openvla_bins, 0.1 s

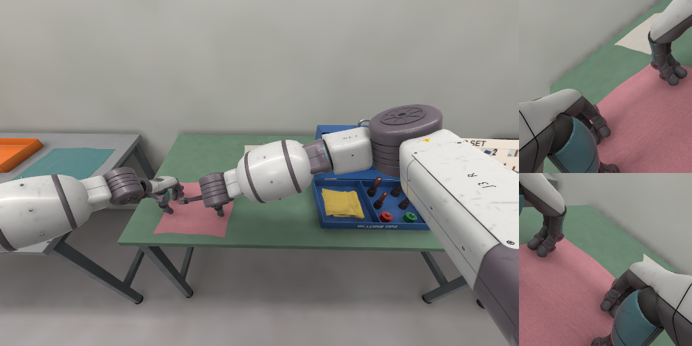R -148 127 769, 1 72 69, -9 -69 72, 44, tips 22 24 154, 30 89 155, 6 88 154. L -338 120 777, -1 72 69, -16 68 -71, 44, tips 22 -25 153, 30 -91 154, 5 -88 154. Base. Head 0 44. Camera 645, 0 -72 -69

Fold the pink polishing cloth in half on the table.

128 128 128 128 128 128 75 128 130 128 128 127 128 128 127 128 128 128 128 128 128 128 79 128 127 128 128 128 128 128 129 128 128 128 128 128 128
